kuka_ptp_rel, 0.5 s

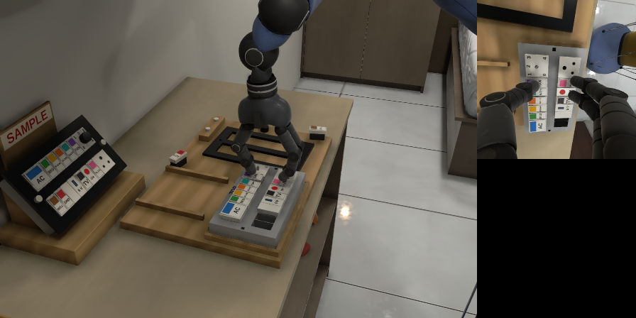R joints 125 20 -115 106 -69 34 3, 688 -10 107, -11 1 -99, -98 16 11, 55, tips 0 -44 178, 15 35 178, -15 34 178. Torso joints 466. Base. Camera 587 876 697, 16 -83 -54, -98 -18 -1

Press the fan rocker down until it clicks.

PTP_REL {A1 -1.70, A2 -0.08, A3 -0.43, A4 0.01, A5 0.65, A6 -1.71, A7 0.15}
GRIP(54.8)
SET_thumb({thumb_x 0.0, thumb_y 6.5, thumb_z -0.5})
